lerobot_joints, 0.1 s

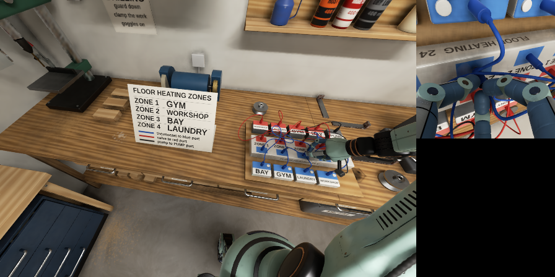R joints 40 28 114 52 47 -140, 425 -186 102, 34 41 -85, 40 75 52, 5, tips 0 -16 148, 7 1 140, -8 0 141. Torso joints 313. Base. Camera 40 220 675, 57 7 -82, 13 -99 0
{"j1.pos": 39.8, "j2.pos": 28.0, "j3.pos": 114.2, "j4.pos": 51.6, "j5.pos": 47.3, "j6.pos": -140.0, "grip.pos": 3, "thumb_x.pos": 0.0, "thumb_y.pos": -16.0, "thumb_z.pos": 148.0, "index_x.pos": 7.2, "index_y.pos": 0.7, "index_z.pos": 140.2, "middle_x.pos": -7.9, "middle_y.pos": -0.3, "middle_z.pos": 140.7, "t1.pos": 312.9, "forward.pos": 0.0, "left.pos": 0.0, "turn_left.pos": 0.0}

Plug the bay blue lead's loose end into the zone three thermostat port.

{"j1.pos": 39.6, "j2.pos": 28.8, "j3.pos": 114.2, "j4.pos": 52.0, "j5.pos": 46.6, "j6.pos": -140.6, "grip.pos": 4, "thumb_x.pos": 0.0, "thumb_y.pos": -15.9, "thumb_z.pos": 147.9, "index_x.pos": -6.8, "index_y.pos": -4.3, "index_z.pos": 130.5, "middle_x.pos": 7.4, "middle_y.pos": -3.4, "middle_z.pos": 131.2, "t1.pos": 312.6, "forward.pos": -0.1, "left.pos": 0.0, "turn_left.pos": 0.0}
